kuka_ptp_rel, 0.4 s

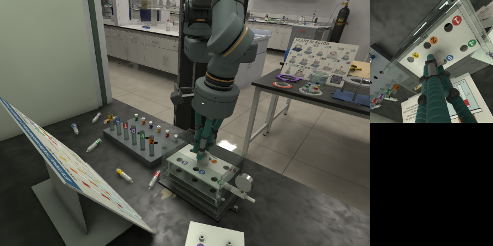R joints 37 -32 55 85 -22 53 -144, 584 -156 128, -11 -9 -99, 75 65 -15, 15. Torso joints 865. Camera 1062 -300 485, -86 17 -48, 17 98 5

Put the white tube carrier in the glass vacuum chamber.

PTP_REL {A1 -0.08, A2 0.11, A3 1.18, A4 -0.25, A5 0.19, A6 -1.08, A7 0.48}
GRIP(0.3)
